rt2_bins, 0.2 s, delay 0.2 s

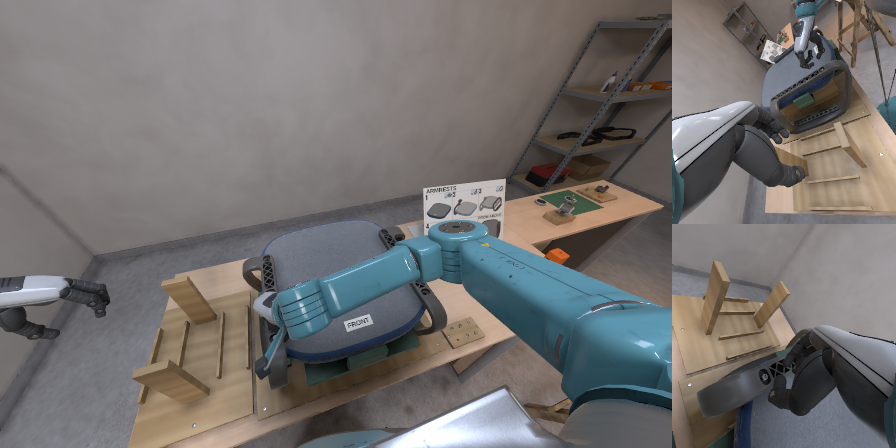R 353 37 283, -2 1 -100, 87 50 -1, 8, tips 17 31 106, 18 63 108, 7 44 74. L 424 372 385, 0 0 -100, -39 92 0, 50, tips 15 -14 124, 21 -79 125, 4 -79 125. Base. Head -17 41. Camera 102 -24 787, 72 -22 -66, -30 -95 0

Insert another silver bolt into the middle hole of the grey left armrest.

0 139 93 131 127 128 119 233 128 128 128 128 128 128 128 128 128 128 128 128 128 128 128 122 128 128 128 128 128 128 128 128 128 128 128 128 128 128
